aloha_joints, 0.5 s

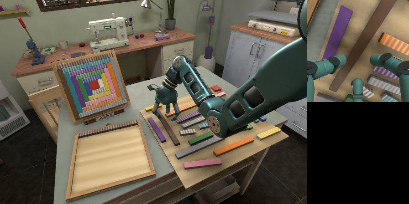R joints 18 20 93 42 -106 107, 489 -57 74, 0 0 -100, -34 -94 0, 46, tips 0 -31 153, 27 16 152, -27 15 152. Torso joints 710. Base. Camera 73 330 583, 64 -48 -60, -64 -76 -7
[0.310, 0.347, 1.623, 0.731, -1.849, 1.866, 0.31, 0.000, -0.031, 0.153, 0.027, 0.016, 0.152, -0.027, 0.015, 0.152, 0.710, 0.000, 0.000, 0.000]

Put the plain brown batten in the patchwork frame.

[0.308, 0.326, 1.504, 0.707, -1.737, 1.780, 0.31, 0.000, -0.031, 0.153, 0.027, 0.016, 0.152, -0.026, 0.015, 0.152, 0.710, 0.000, 0.000, 0.000]
